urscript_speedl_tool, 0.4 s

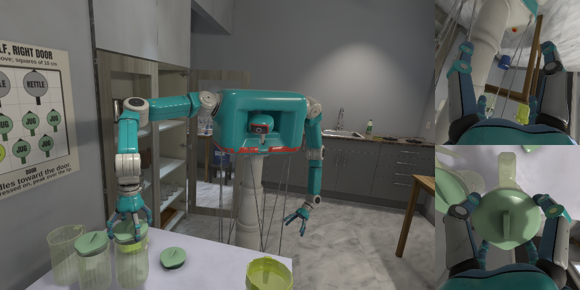R -256 449 666, -1 100 0, 63 0 -78, 102, tips 0 -62 124, 58 0 123, 0 54 123, -56 0 123. L 486 790 1251, -60 69 -40, 75 66 0, 126, tips 0 73 123, 73 0 123, 0 -73 123, -73 0 123. Base. Camera 1476, 1 24 97, 100 -4 0

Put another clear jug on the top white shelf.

speedl(in_tool([0.118, 0.030, -0.190, 0.01, 0.00, -0.08]), a=5) # right
rq_move(79) # right
set_thumb([0.000, 0.000, 0.000]) # right
set_index([0.000, 0.000, 0.000]) # right
set_middle([0.000, 0.000, 0.000]) # right
set_ring([0.000, 0.000, 0.000]) # right
speedl(in_tool([0.000, 0.000, 0.000, 0.00, 0.00, 0.00]), a=5) # left
rq_move(0) # left
set_thumb([0.000, 0.000, 0.000]) # left
set_index([0.000, 0.000, 0.000]) # left
set_middle([0.000, 0.000, 0.000]) # left
set_ring([0.000, 0.000, 0.000]) # left
set_base([0.000, 0.000, 0.000])
